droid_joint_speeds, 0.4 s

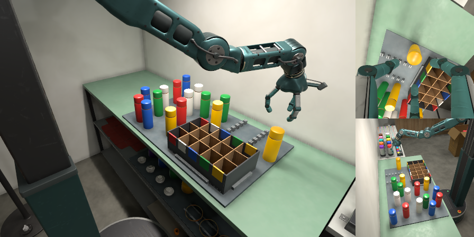R joints 27 51 43 17 -57 154, 643 -253 254, 0 0 -100, -100 8 0, 77, tips 0 -47 152, 40 23 152, -40 23 152. Torso joints 813. Base. Camera -94 -522 632, 54 66 -52, 78 -63 0

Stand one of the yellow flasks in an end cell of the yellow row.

[0.00, 0.00, -0.03, 0.01, 0.04, -0.01, 0.48, 0.000, 0.000, 0.000, 0.000, 0.000, 0.000, 0.000, 0.000, 0.000, -0.091, 0.000, 0.000, 0.000]
